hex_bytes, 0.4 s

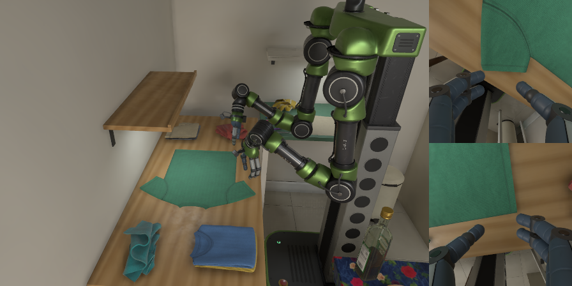R 96 787 1373, -5 100 0, 19 1 98, 45, tips 0 -32 145, 12 30 147, -12 30 147. L 141 787 1097, 0 100 0, -41 0 91, 44, tips 0 31 146, 12 -30 147, -12 -30 147. Base. Camera 891, 0 51 86, 100 1 0

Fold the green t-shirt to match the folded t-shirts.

80D7E1A947F17BC7FFA5180080080080080080080080080081080AA928158207DDA4E800800800800800800800800800800800800
